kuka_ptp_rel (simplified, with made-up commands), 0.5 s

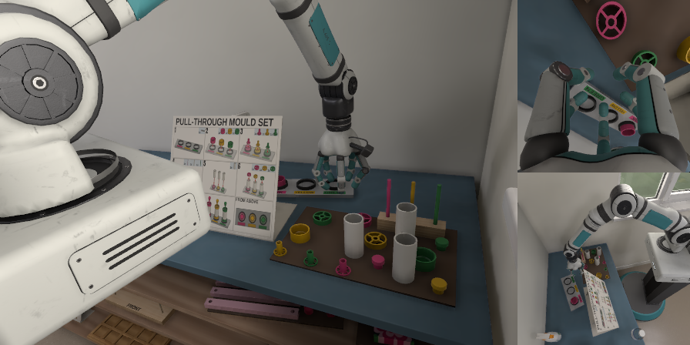R joints -4 58 83 1 38 -103, 664 42 78, 0 1 -100, -28 96 0, 57, tips 0 -36 146, 34 -11 146, 21 30 146, -22 30 147, -35 -11 146. Torso joints 684. Base. Camera -2 -375 495, 61 67 -42, 68 -72 -13

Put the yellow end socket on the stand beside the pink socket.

PTP_REL {A1 -0.49, A2 -10.23, A3 24.29, A4 -0.59, A5 -14.01, A6 9.75}
